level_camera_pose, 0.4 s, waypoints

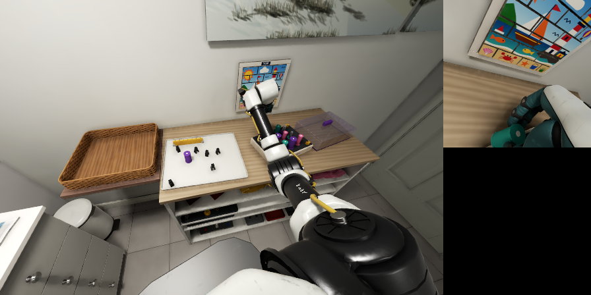R 193 474 660, 0 100 0, 32 0 95, 20, tips 16 28 124, 24 62 125, 7 64 125, -10 41 57, -22 41 51. Base. Head -29 46. Camera 640, 0 73 69, 100 0 0
R548619415500600500532500595020t500500500i500500500m500500500r500500500l500500500 B500500500 E500500

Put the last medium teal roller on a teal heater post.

R575613412500600500532500595005t501511497i499495499m500494498r499500500
